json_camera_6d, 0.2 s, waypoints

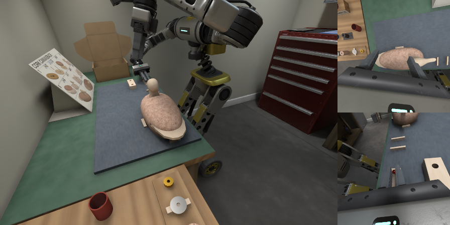R -142 -214 1006, 47 80 -37, -86 32 -40, 11. L -101 -186 502, -22 91 35, -3 -36 93, 80. Base. Camera 1197, -6 -84 -54
{"right": {"position": [-0.142, -0.214, 1.006], "rotation": [0.203, -0.509, -0.837, -0.859, 0.318, -0.402], "gripper": 0.011}, "left": {"position": [-0.101, -0.186, 0.502], "rotation": [-0.974, -0.198, -0.106, -0.028, -0.360, 0.933], "gripper": 0.080}, "base": [0.000, 0.000, 0.000]}

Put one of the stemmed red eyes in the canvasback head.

{"right": {"position": [-0.122, -0.224, 0.939], "rotation": [0.499, -0.451, -0.740, -0.786, 0.125, -0.606], "gripper": 0.008}, "left": {"position": [-0.100, -0.186, 0.503], "rotation": [-0.974, -0.203, -0.101, -0.021, -0.361, 0.932], "gripper": 0.079}, "base": [0.000, 0.000, 0.000]}
